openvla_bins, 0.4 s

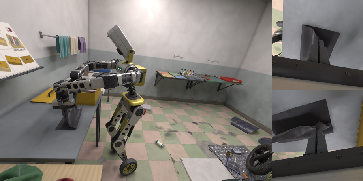R -480 86 977, -11 97 21, -15 -22 96, 2. L -445 170 793, -5 93 36, -98 2 -17, 2. Base. Camera 1400, 13 -93 -35

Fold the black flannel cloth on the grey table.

110 140 129 128 130 123 13 112 140 128 129 130 124 6 128 128 128
